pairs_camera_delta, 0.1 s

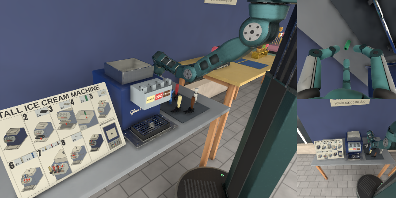R 37 -130 1315, -26 68 68, -51 51 -70, 42, tips 0 -29 152, 26 15 152, -26 15 152. Base. Camera 1312, 5 -88 -47

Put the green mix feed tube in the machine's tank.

position x=-11 y=+1 z=+13 rotation rx=+1.0 ry=-1.2 rz=-3.0 grip=-1 thumb thumb_x=+0 thumb_y=+0 thumb_z=+1 index index_x=+0 index_y=+0 index_z=+0 middle middle_x=+0 middle_y=+0 middle_z=+0 | base forward=+0 left=+0 turn_left=+0.0
